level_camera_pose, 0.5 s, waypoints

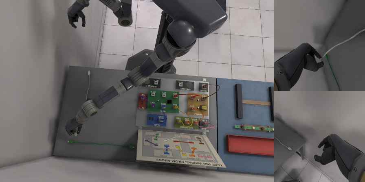R -326 972 630, 7 93 -36, -98 0 -19, 18, tips 15 24 124, 15 69 125, 6 43 74, -10 40 66, -21 39 60. L -347 1126 32, -2 80 -60, 100 3 1, 3, tips 15 -33 124, 16 -58 126, 6 -44 67, -9 -40 59, -21 -40 54. Base. Camera 1206, 1 97 24, 100 -1 0
R418743408507593464402500481018t500500500i500500500m500500500r500500500l500500500 L413781258498580440600503501003t500500500i500500500m500500500r500500500l500500500 B500500500

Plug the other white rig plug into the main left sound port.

R421762380501599516401503490017i500499500 L409774265498599490595505530000t501493498i501507498m500500499r499499499l500499498
